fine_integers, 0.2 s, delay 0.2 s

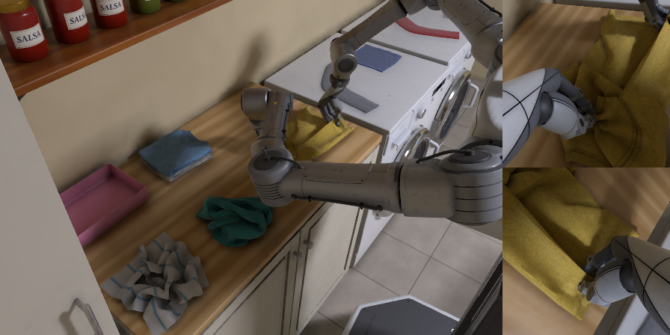R 534 -324 31, -55 3 -84, 84 -4 -55, 0, tips 19 53 130, 29 62 136, 6 59 135, -11 56 131. L 645 -81 31, -41 5 -91, -62 72 32, 0, tips 19 -50 132, 25 -63 137, 6 -60 136, -11 -55 131. Base. Camera 128 864 915, 41 -63 -67, -84 -54 0
53401,-32360,3108,-19349,-18379,5475,0,1932,5331,13045,2855,6188,13644,577,5925,13473,-1115,5557,13148,64540,-8125,3067,10203,-25542,-2897,0,1865,-5023,13232,2462,-6322,13660,602,-6013,13585,-1124,-5493,13134,0,0,0

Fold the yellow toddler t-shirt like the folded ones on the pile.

53373,-32350,3127,-19349,-18376,5482,924,1619,3663,13512,2507,6098,13548,657,6230,13536,-1115,6174,13150,64539,-8119,3078,10205,-25542,-2900,905,1594,-3620,13480,2511,-6117,13556,699,-6252,13549,-1125,-6310,13132,0,2,2
